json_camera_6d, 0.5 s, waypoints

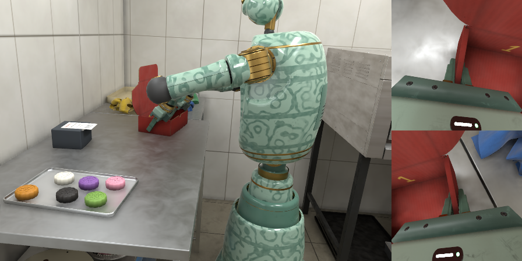R -127 -76 1610, -59 69 41, 32 -27 91, 10. L -202 -10 1413, -57 72 39, 32 -24 92, 9. Base. Camera 445, 5 -95 -30
{"right": {"position": [-0.127, -0.076, 1.610], "rotation": [-0.741, -0.668, 0.064, 0.319, -0.267, 0.909], "gripper": 0.010}, "left": {"position": [-0.202, -0.010, 1.413], "rotation": [-0.756, -0.648, 0.094, 0.322, -0.242, 0.915], "gripper": 0.009}, "base": [0.000, 0.000, 0.000]}

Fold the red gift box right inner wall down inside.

{"right": {"position": [-0.129, -0.054, 1.616], "rotation": [-0.742, -0.666, 0.077, 0.330, -0.264, 0.906], "gripper": 0.007}, "left": {"position": [-0.204, -0.001, 1.415], "rotation": [-0.739, -0.665, 0.108, 0.331, -0.219, 0.918], "gripper": 0.000}, "base": [0.000, 0.000, 0.000]}
